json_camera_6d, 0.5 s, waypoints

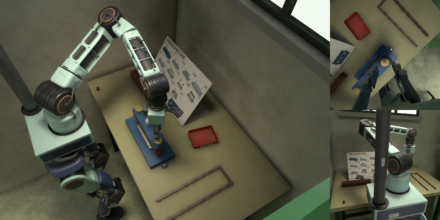R -29 89 1039, -1 60 80, -6 80 -60, 46. Base. Camera 1099, 2 -60 -80
{"arm": {"position": [-0.029, 0.089, 1.039], "rotation": [0.998, 0.054, -0.030, -0.061, 0.799, -0.598], "gripper": 0.046}, "base": [0.000, 0.000, 0.000]}

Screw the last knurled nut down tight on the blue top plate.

{"arm": {"position": [-0.028, 0.047, 0.982], "rotation": [0.998, 0.059, -0.027, -0.064, 0.799, -0.598], "gripper": 0.110}, "base": [0.000, 0.000, 0.000]}
